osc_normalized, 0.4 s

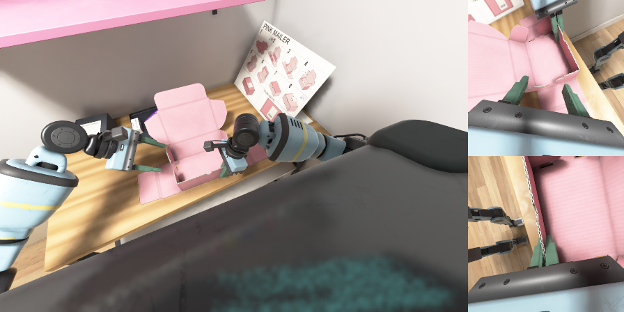R 409 -92 828, 1 37 -93, 100 0 1, 3. L 492 87 920, -4 -66 -75, -83 43 -34, 68. Base. Camera 149 -26 1355, 50 -21 -84, -38 -92 0

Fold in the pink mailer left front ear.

[0.000, 0.000, 0.000, 0.000, 0.000, 0.000, 0.94, 0.162, -0.107, -0.053, -0.366, 0.541, 0.376, -0.24, 0.000, 0.000, 0.000]
